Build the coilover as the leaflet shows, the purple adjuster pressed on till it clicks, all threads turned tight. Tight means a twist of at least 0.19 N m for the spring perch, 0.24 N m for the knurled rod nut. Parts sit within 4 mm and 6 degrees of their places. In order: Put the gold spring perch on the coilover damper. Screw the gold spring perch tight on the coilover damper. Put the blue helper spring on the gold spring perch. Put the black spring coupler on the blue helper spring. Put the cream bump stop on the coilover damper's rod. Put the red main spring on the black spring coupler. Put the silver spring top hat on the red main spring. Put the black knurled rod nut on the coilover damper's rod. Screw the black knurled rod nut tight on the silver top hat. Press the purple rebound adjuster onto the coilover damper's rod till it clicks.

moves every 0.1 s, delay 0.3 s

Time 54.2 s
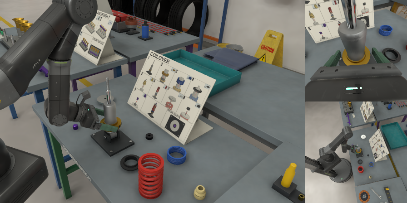C532 R462656461580550533538500408099e442540450

hold
hold
hold
hold
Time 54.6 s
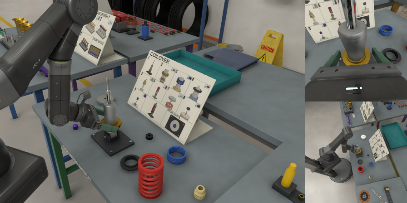C532 R462656461580550533539500408099e442540449

R500499499501501500500
R500499498501508500500
R500499497500517500500
R501499497500526499500
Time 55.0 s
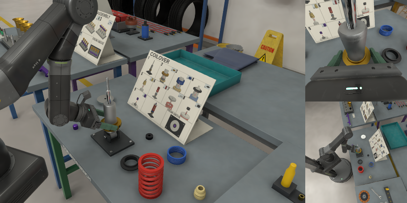C532 R462656461580550534539500408085e442540449

R501499497500532499500
R500499496500535499500
R499498496501535500500
R499498496501535500500
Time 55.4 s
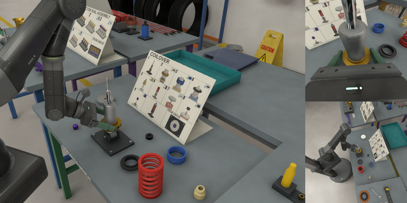C532 R462656461584550519522500402085e429538458

R499498496501537499500
R498498497501540499500
R498498497501541499500
R497499497501541498500
